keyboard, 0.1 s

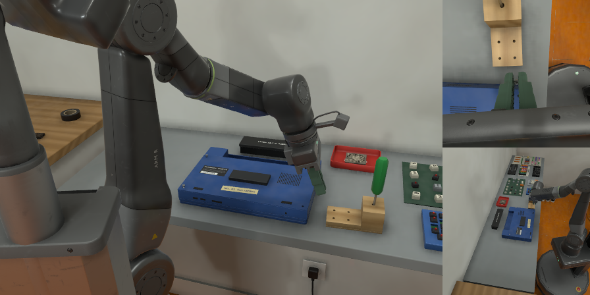R 188 520 765, 32 94 -8, -23 0 -97, 6. Base. Camera 1438, -3 47 88, 100 5 0

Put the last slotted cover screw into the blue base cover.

> a9 f6 w2
